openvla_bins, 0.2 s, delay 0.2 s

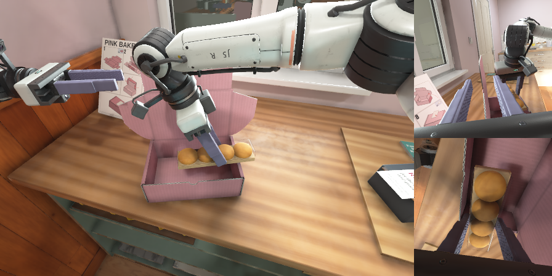R 26 33 467, 41 65 64, -15 -65 75, 54. L -213 -134 431, 100 -6 7, 9 64 -76, 44. Base. Camera 455, 0 -75 -66

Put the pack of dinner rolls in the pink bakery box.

124 129 128 129 130 128 90 128 128 128 128 128 128 88 128 128 128
